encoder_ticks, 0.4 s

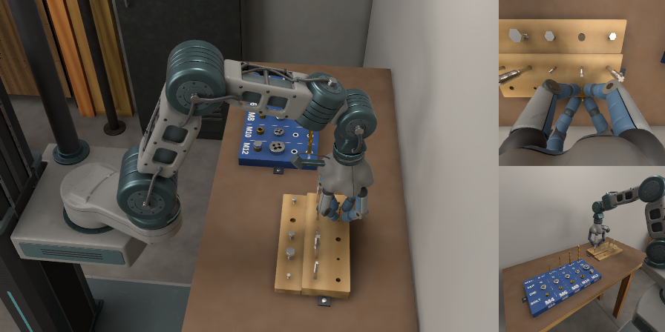R joints 22 -32 17 99 0 64 -35, 592 2 60, 0 0 -100, 70 71 0, 16, tips 0 -17 158, 18 0 158, 0 17 158, -18 0 157. Torso joints 546. Base. Camera 510 -789 980, -9 70 -71, 99 12 -2
2301,1686,2243,3177,2043,2771,1645,16,0,-17,158,18,0,158,0,17,158,-18,0,157,546,0,0,2048

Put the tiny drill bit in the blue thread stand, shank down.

2301,1686,2241,3179,2043,2772,1645,0,0,-9,158,10,0,158,0,8,158,-10,0,157,546,0,0,2048
